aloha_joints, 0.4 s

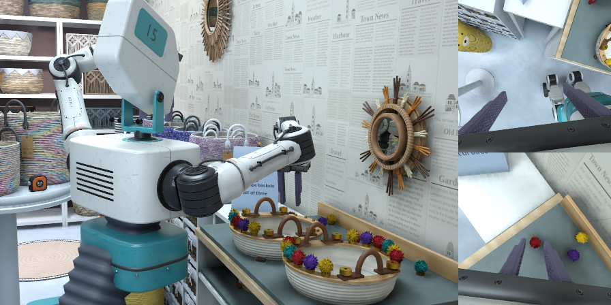R joints 105 8 -98 55 -80 80 -155, 630 -34 888, 23 10 -97, 37 -93 0, 40. L joints -3 143 36 87 -33 110 -152, 327 296 1156, 0 0 -100, 0 -100 0, 128. Torso joints 215. Base. Camera -646 -1027 1274, 70 70 -14, 71 -70 2
[-0.052, 2.500, 0.635, 1.523, -0.579, 1.928, -2.645, 1.00, 1.828, 0.132, -1.716, 0.955, -1.404, 1.399, -2.699, 0.31, 0.215, 0.000, 0.000, 0.000]

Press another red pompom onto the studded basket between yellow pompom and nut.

[-0.053, 2.500, 0.635, 1.523, -0.579, 1.928, -2.646, 1.00, 1.826, 0.134, -1.719, 0.963, -1.413, 1.386, -2.691, 0.31, 0.215, 0.000, 0.000, 0.000]
